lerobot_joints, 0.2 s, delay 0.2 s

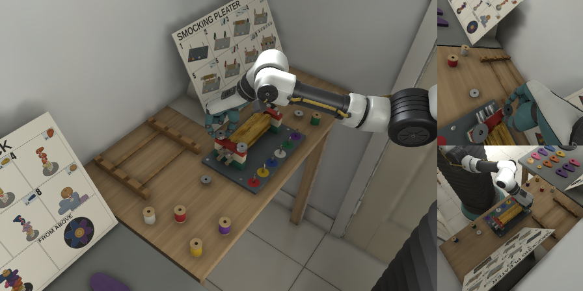R joints 29 12 72 14 -64 -4, 596 -324 98, 0 1 -100, 100 1 0, 9, tips 10 30 125, 20 64 126, 7 45 69, -10 42 62, -22 40 56. Torso joints 408. Base. Camera 536 402 789, 6 -70 -71, -99 -12 3
{"j1.pos": 28.7, "j2.pos": 12.1, "j3.pos": 72.5, "j4.pos": 13.8, "j5.pos": -64.1, "j6.pos": -4.4, "grip.pos": 10, "thumb_x.pos": 10.0, "thumb_y.pos": 30.2, "thumb_z.pos": 124.9, "index_x.pos": 20.3, "index_y.pos": 64.1, "index_z.pos": 126.0, "middle_x.pos": 6.9, "middle_y.pos": 45.1, "middle_z.pos": 69.4, "ring_x.pos": -9.7, "ring_y.pos": 41.9, "ring_z.pos": 62.3, "little_x.pos": -21.8, "little_y.pos": 40.2, "little_z.pos": 55.9, "t1.pos": 407.7, "forward.pos": 0.0, "left.pos": 0.0, "turn_left.pos": 0.0}

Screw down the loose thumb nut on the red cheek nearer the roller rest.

{"j1.pos": 28.7, "j2.pos": 12.1, "j3.pos": 72.6, "j4.pos": 13.6, "j5.pos": -64.3, "j6.pos": -4.4, "grip.pos": 11, "thumb_x.pos": 15.1, "thumb_y.pos": 27.1, "thumb_z.pos": 123.9, "index_x.pos": 15.0, "index_y.pos": 67.4, "index_z.pos": 124.9, "middle_x.pos": 6.9, "middle_y.pos": 45.1, "middle_z.pos": 69.1, "ring_x.pos": -9.7, "ring_y.pos": 41.9, "ring_z.pos": 62.0, "little_x.pos": -21.6, "little_y.pos": 40.2, "little_z.pos": 55.9, "t1.pos": 407.7, "forward.pos": -0.2, "left.pos": 0.1, "turn_left.pos": 0.0}
